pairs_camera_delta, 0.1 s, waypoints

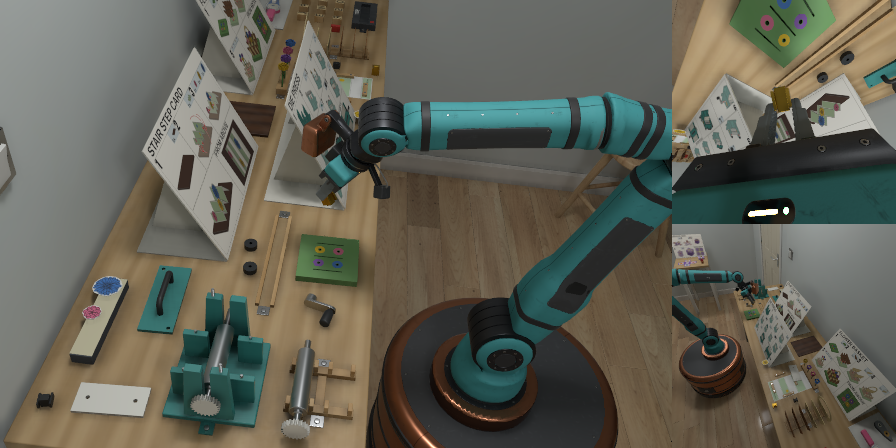R -17 -69 1307, -44 45 78, -59 50 -63, 22. Camera 1783, 9 -74 -66

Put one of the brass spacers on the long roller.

position x=-23 y=+39 z=-56 rotation rx=+2.8 ry=-6.5 rz=+0.1 grip=-22
